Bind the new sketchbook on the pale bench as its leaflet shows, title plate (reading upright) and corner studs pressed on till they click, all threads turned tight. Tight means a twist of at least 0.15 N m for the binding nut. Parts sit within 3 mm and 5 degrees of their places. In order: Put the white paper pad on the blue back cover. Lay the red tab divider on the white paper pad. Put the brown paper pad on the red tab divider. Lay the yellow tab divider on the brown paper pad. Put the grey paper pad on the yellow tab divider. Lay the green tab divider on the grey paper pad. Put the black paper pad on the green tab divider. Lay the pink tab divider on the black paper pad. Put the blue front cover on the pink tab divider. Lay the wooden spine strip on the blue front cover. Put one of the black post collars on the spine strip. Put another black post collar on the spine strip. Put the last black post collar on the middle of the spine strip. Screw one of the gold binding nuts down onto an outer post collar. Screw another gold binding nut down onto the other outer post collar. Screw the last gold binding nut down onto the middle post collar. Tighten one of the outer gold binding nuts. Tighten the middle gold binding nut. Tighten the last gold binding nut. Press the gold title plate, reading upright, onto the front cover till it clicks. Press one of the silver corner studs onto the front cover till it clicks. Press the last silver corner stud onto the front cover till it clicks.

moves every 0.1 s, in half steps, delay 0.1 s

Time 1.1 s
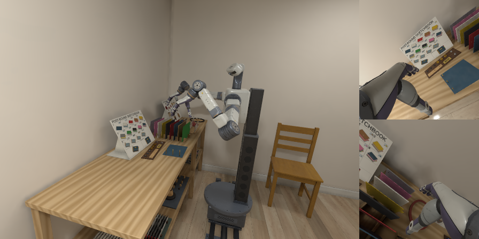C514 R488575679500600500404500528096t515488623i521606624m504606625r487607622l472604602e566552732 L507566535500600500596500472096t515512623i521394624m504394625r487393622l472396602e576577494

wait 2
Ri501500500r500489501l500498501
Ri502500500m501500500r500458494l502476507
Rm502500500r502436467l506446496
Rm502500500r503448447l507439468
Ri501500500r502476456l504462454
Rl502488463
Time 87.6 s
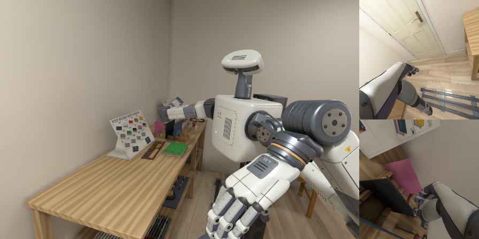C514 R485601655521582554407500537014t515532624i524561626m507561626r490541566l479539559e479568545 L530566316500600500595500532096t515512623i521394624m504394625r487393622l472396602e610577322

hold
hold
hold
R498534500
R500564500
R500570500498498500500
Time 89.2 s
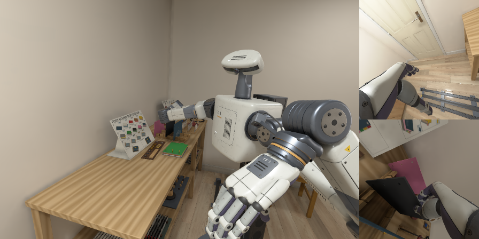C514 R485605654521582553407500536000t516539624i524553626m507553625r490541564l479539558e479570545 L530566316500600500595500532096t515512623i521394624m504394625r487393622l472396602e610577322

R487370464i493474486l501500498e482460485
R480374444r500500497l501501498
R476388433499500496500l501501498
R483410428495502477500r499500497l500500498
R494440432489504453500l500500498e490506473
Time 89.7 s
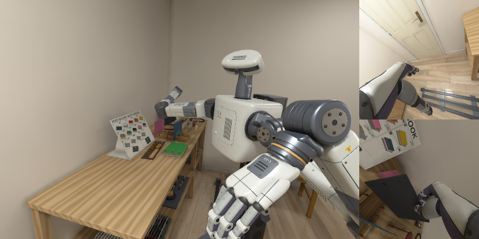C514 R481575644521582554407501536000t516540624i524553626m507553625r491541560l479540554e474560539 L530566316500600500595500532096t515512623i521394624m504394625r487393622l472396602e610577322

R500470433487506439500r500501497l500500498
R503502435486506435500
R502542431486506435500r500501498l500501499
R503576427486506435500
R502598421486506435500e516598445
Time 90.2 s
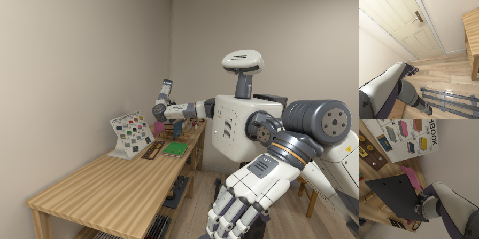C514 R483569627559568544419546538000t516540624i524553626m507553625r490541557l479540552e473566532 L530566316500600500595500532096t515512623i521394624m504394625r487393622l472396602e610577322

R502606417486506435500r499502499l500501499e524602444
R502606415487506437500e532598443
R501606411485506438500
R502606405485506438500
R502608401487506437500e535564434
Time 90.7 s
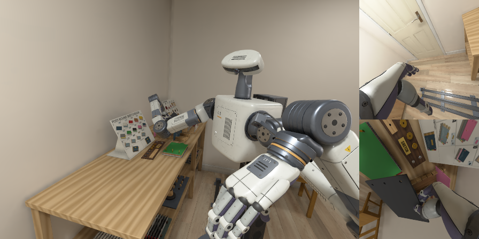C514 R484592606588532535457584533000t516540624i524553626m507553625r490543556l478542551e478590517 L530566316500600500595500532096t515512623i521394624m504394625r487393622l472396602e610576322

R502610401487506441500e533550433
R500606405488506449500
R500590421493504469500
R502564445
R502534469
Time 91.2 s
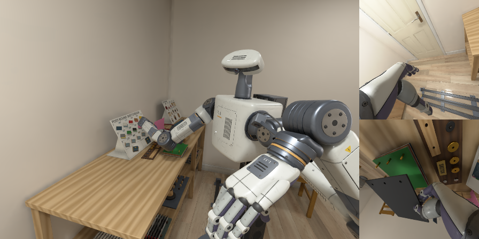C514 R485617583595493530499597526000t516540624i524553626m507553625r490543556l478542551e487603503 L530566316500600500595500532096t515512623i521394624m504394625r487393622l472396602e610577322

R500512488
hold
hold
hold
R500500500500500498500
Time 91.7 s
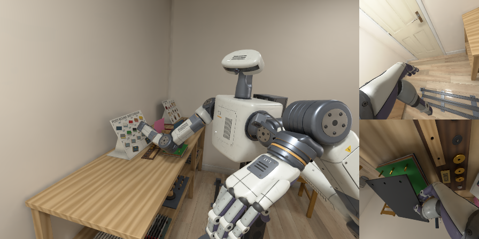C514 R485621579595493530500597525000t516540624i524553626m507553625r490543556l478542551e488604500 L530566316500600500595500532096t515512623i521394624m504394625r487393622l472396602e610577322

hold
hold
hold
R502512502492500503500
R502524502487498506500
R502530502485498506500
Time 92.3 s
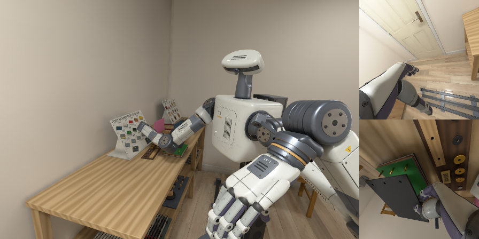C514 R485622579595493530500597524000t516540624i524553626m507553625r490543556l478542551e488604500 L530566316500600500595500532096t515512623i521394624m504394625r487393622l472396602e610577322

R502532502485498506500
R502528502
R502522502t506544472i492473485
R502518500
R500516500
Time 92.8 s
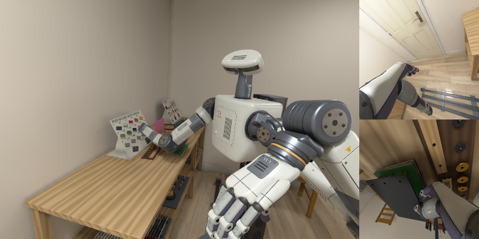C514 R486629580595500531495599515000t516540624i524553626m507553625r490543556l478542551e488604500 L530566316500600500595500532096t515512623i521394624m504394625r487393622l472396602e610577322

R500514500
R500510502
R500508502
R498506500
R498504498
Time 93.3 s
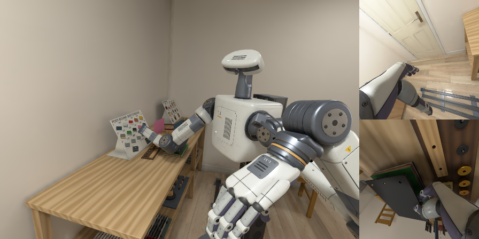C514 R486632580595500531495599515000t516540624i524553626m507553625r490543556l478542551e489605501 L530566316500600500595500532096t515512623i521394624m504394625r487393622l472396602e610577322

R501504496
R504504497
R504504499
R502504502
R500502502
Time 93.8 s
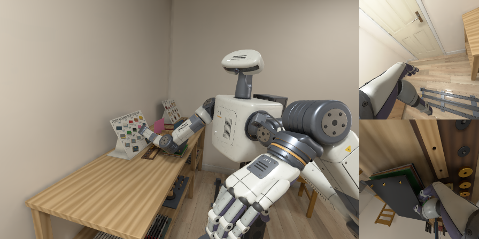C514 R486634579595500531495599515000t515540624i524553626m507553625r490543556l478542551e489605501 L530566316500600500595500532096t515512623i521394624m504394625r487393622l472396602e610577322

hold
R500500500
hold
hold
hold
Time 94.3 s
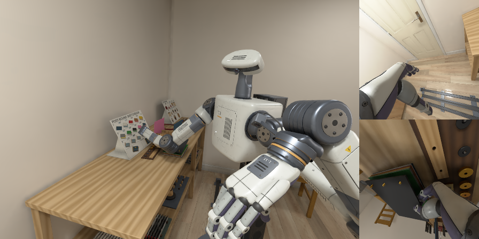C514 R486634580595500531495599515000t515540624i524553626m507553625r490543556l478542551e489605501 L530566316500600500595500532096t515512623i521394624m504394625r487393622l472396602e610577322

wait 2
R500502500496500503500
R500506500495500507500
R502508500495500509500
R502508500495500509500t505535481i494479490m498482490
R502506500t501513495i498493497m499494497
R500502500498500502500t500499500i500501500m500501500
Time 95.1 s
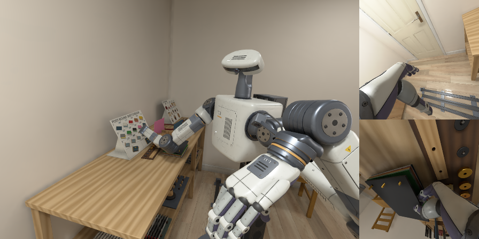C514 R486636580595506531490599512000t515540624i524553626m507553625r490543556l478542551e489605501 L530566316500600500595500532096t515512623i521394624m504394625r487393622l472396602e610577322

Rt500497500i500503500m500503500
Rt500496500i500505500m500505500
R500502500t500495500i500508500m500508500r500498504l500498504
Rt500495500i500506500m500509500r500499504l500499503
Rt500498500i500505500m500510501r500498507l501498506
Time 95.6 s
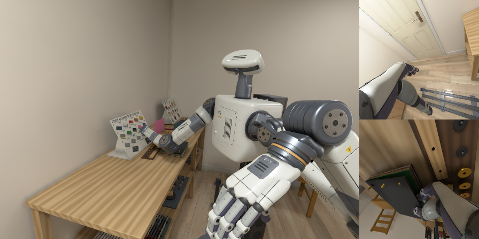C514 R486636580595507531489599511007t515534624i524557625m506555624r490542557l478541551e489604501 L530566316500600500595500532096t515512623i521394624m504394625r487393622l472396602e610577322

Rm501509501r500500504l501500503
R504508497501500504500t500501500i500505500m501509502r500500504l500500503
R503508495501500508500i500505501m501509503r500500502l500500502
R495508505504500514500i500506501m501510503r500500502
R485506518505500519500m501510504
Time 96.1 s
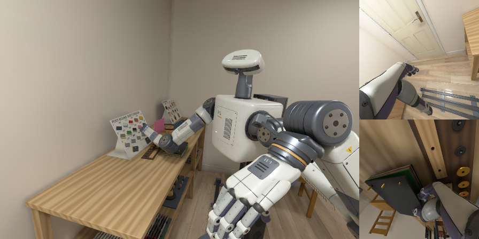C514 R486635580594510531485598512011t515532624i523558624m506558623r490541564l478540557e489604499 L530566316500600500595500532096t515512623i521394624m504394625r487393622l472396602e610577322

R478504528508500525500i501506501m501510503r500500501l501500501
R476498530508500529500m500503502r500499501
R477490526507500519500i501502501m500495499
R479478523503500510500m499493499r500499501l500499501
R478444528501500506500i500498500
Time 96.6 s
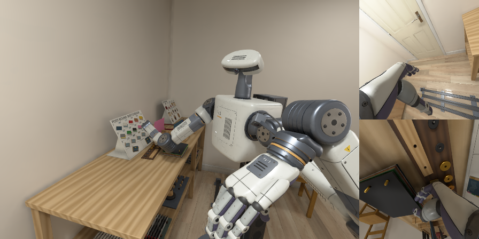C514 R481636585591526532467593518019t515532624i524565626m507566627r490540566l479540559e487602500 L530566316500600500595500532096t515512623i521394624m504394625r487393622l472396602e610577322

R476408542504500512500i500496499
R478398572508498525500e466454545
R481408602512498539500e469450565
R481420620513500547500e473446579
R480424626513500549500e476438582
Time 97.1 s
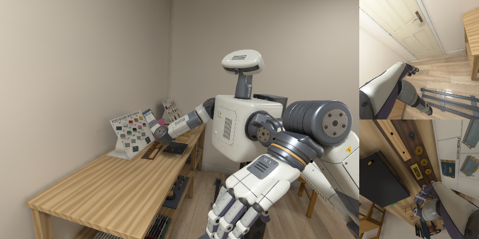C514 R476618599586539534453585522014t515532624i524561625m506561626r490540566l478539560e480593510 L530566316500600500595500532096t515512623i521394624m504394625r487393622l472396602e610577322

R478428627516498550500e482436584
R476432625516498552500e490436582
R474438625518498556500e498438581
R472444627519500560500e506440582
R468456624519498562500e513448577
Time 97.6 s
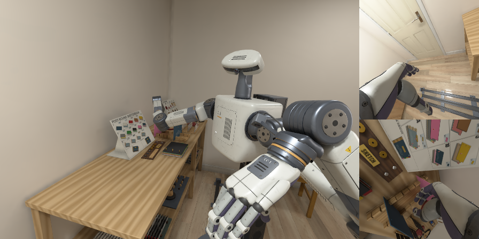C514 R469601630562567541422554531014t515532624i524561625m506561626r490540566l478539560e476577531 L530566316500600500595500532096t515512623i521394624m504394625r487393622l472396602e610577322

R465466622519498562500
R463476619517498558500
R463488607516498550500
R472520571511498533500
R484546531
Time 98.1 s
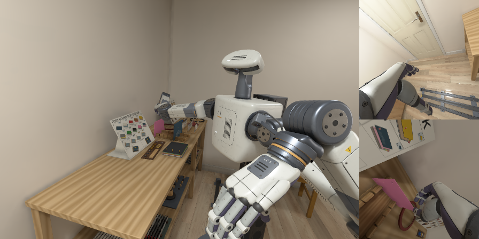C514 R460594660526582552407507535014t515532624i524561625m506561626r490540566l478539560e481565550 L530566316500600500595500532096t515512623i521394624m504394625r487393622l472396602e610577322

R493542505
R496520499
hold
hold
hold
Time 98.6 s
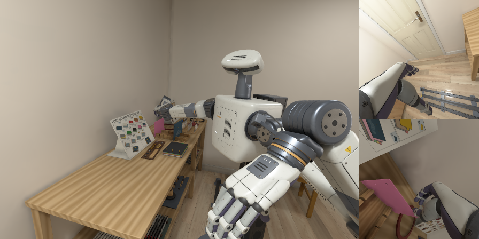C514 R458600664520582554406500534014t515532624i524561625m506561626r490540566l478539560e483566553 L530566316500600500595500532096t515512623i521394624m504394625r487393622l472396602e610577322

hold
hold
R500534502500502500500e506520501
R503564504e512534502
R501568504500502500500
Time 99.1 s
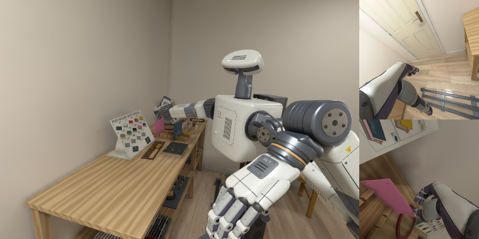C514 R458602664520582554406500535014t515532624i524561625m506561626r490540566l478539560e484567553 L530566316500600500595500532096t515512623i521394624m504394625r487393622l472396602e610577322

R500548502t500504500i499496500m500494500
R500522500
Rt500504500i500495500m500494499
Rt500504500i500495500m500494499
Rt500504500i500495500
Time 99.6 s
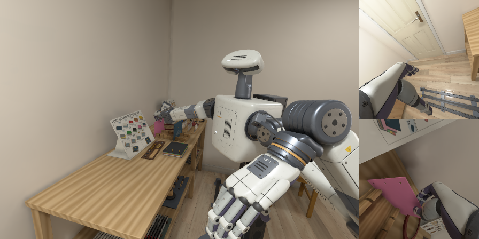C514 R458612665521582554407500535006t515536624i524557625m506555626r490540566l478539560e486572553 L530566316500600500595500532096t515512623i521394624m504394625r487393622l472396602e610577322

Rt500504500i500495500m501500500
R500498500t500502500i500497500m500499500
R502480500t502518492i498492496m499491495r500500499l501500499
R500456500t504535481i495483491m498482489r500500497l501500497
R500420498t507545469i494477486m498477484
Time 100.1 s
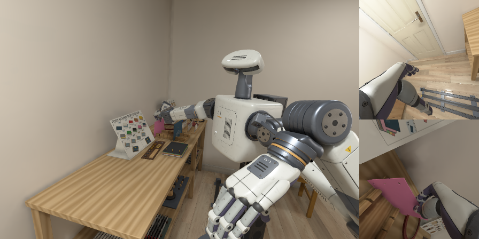C514 R458611665521582554406500535000t516540624i524553626m506553625r490540566l478539560e485572553 L530566316500600500595500532096t515512623i521394624m504394625r487393622l472396602e610577322

R497394490t507543470i493478487m498478485r500500497l501500497
R493378477t507544470i492479488m498477485r500500497l501501497e478454489
R487374464t507543471i494477487e475454479
R480378446t507542472i494476487r500500497l500500498e470462464
R480394434499502496500r500501497l500500498e469470456
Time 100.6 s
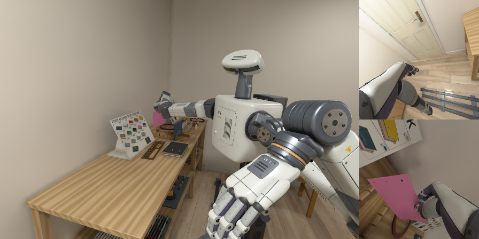C514 R456586661521582554406500535000t516542623i523553625m506552625r490540561l479540555e481562550 L530566316500600500595500532096t515512623i521394624m504394625r487393622l472396602e610577322

R497430424495502479500
R519468422490504457500
R533494424488506443500r500501498l500501498
R538504426487506439500
R541508421487506437500e492530473
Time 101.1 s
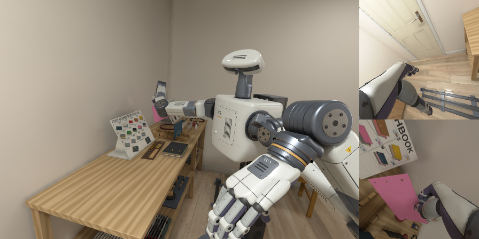C514 R458570643540577549410523537000t516542623i524553625m506551625r490541558l479540553e475558541 L530566316500600500595500532096t515512623i521394624m504394625r487393622l472396602e610577322

R542512417486506435500r500501499l500501499e496542472
R540532415487506437500e499556466
R539554411487506437500e504572459
R535580410487506439500m498478485r499501499e513590452
R535598410487506439500
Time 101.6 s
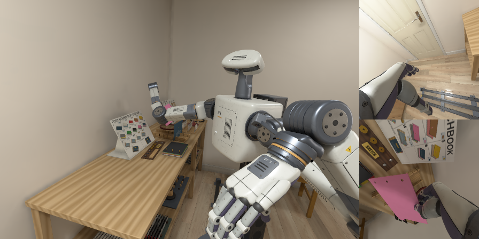C514 R470575622576551540436568536000t516542623i524553625m506551625r490542556l478541551e474570532 L530566316500600500595500532096t515512623i521394624m504394625r487393622l472396602e610576322

R535606410487506441500e520588432
R537606408488506443500e519574424
R534606404486506443500e522564416
R534606404488506445500e531564425
R531610408489506455500e541566435
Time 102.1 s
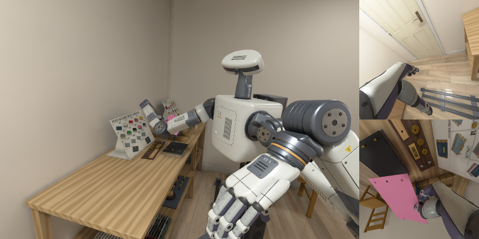C514 R479597599594513532477593530000t516542623i524553625m506551625r490543556l478541551e479590515 L530566316500600500595500532096t515512623i521394624m504394625r487393622l472396602e610577322

R530612417493504465500
R525592434495502481500
R519568451
R510536472
Rt506542472i494475486r500501500
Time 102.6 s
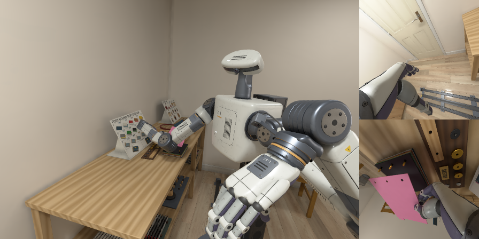C514 R485619580595491530502597525000t516542623i524553625m506551625r490543556l478541551e488604501 L530566316500600500595500532096t515512623i521394624m504394625r487393622l472396602e610577322

R500504500
hold
hold
R500498500
hold
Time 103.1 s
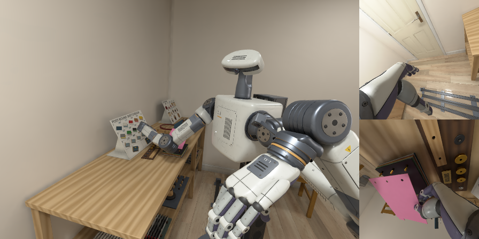C514 R485621579595491530501597525000t516542623i523553625m506551625r490543556l478541551e488604500 L530566316500600500595500532096t515512623i521394624m504394625r487393622l472396602e610577322

hold
hold
R500512500490500503500
R500522502483498507500
R500530502477498507500
R500530502477498507500
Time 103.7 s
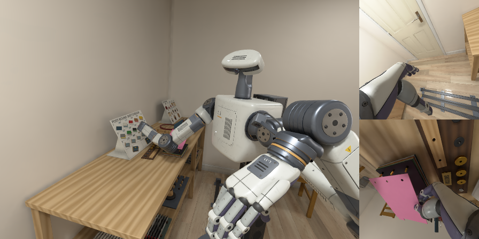C514 R485623579595495530499598519000t516542623i523553625m506551625r490543556l478541551e488604500 L530566316500600500595500532096t515512623i521394624m504394625r487393622l472396602e610577322

R500526502485500506500
R500522502
R500518500
R500518500t505541473
R502514502
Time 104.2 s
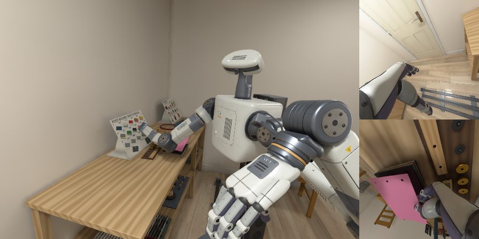C514 R485630580595502531495600509000t516542623i523553625m506551625r490543556l478541551e487603501 L530566316500600500595500532096t515512623i521394624m504394625r487393622l472396602e610577322

R502512502
R498508500
R496508499
R497506496
R501506496
